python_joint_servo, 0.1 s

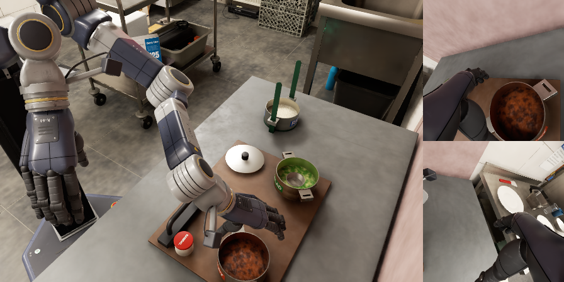R joints 0 110 -95 83 76 -100 109, 494 30 315, 0 0 -100, 88 -48 0, 96, tips 15 -12 123, 21 106 124, 4 106 125, -13 107 122, -28 104 102. L joints 22 61 -63 52 15 -84 82, 659 280 91, 0 0 -100, -54 -84 0, 96, tips 15 29 113, 21 -122 114, 4 -123 115, -12 -123 111, -28 -117 92. Torso joints 599. Base. Camera 890 1 738, -56 44 -70, 62 78 -1
right.servo_j([-0.006, 1.923, -1.666, 1.454, 1.322, -1.748, 1.900])
right.gripper.move(0.096)
right.move_thumb(0.015, -0.012, 0.123)
right.move_index(0.021, 0.106, 0.124)
right.move_middle(0.004, 0.106, 0.125)
right.move_ring(-0.013, 0.107, 0.122)
right.move_little(-0.028, 0.104, 0.102)
left.servo_j([0.387, 1.058, -1.103, 0.914, 0.255, -1.473, 1.427])
left.gripper.move(0.096)
left.move_thumb(0.015, 0.029, 0.113)
left.move_index(0.021, -0.122, 0.114)
left.move_middle(0.004, -0.123, 0.115)
left.move_ring(-0.012, -0.123, 0.111)
left.move_little(-0.028, -0.117, 0.092)
torso.move(0.599)
base.move(0.000, 0.000, 0.000)

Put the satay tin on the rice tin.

right.servo_j([-0.007, 1.924, -1.665, 1.454, 1.323, -1.749, 1.901])
left.servo_j([0.268, 1.095, -1.074, 0.769, 0.259, -1.452, 1.476])
left.move_thumb(0.015, 0.028, 0.114)
left.move_index(0.021, -0.122, 0.113)
left.move_little(-0.029, -0.119, 0.090)
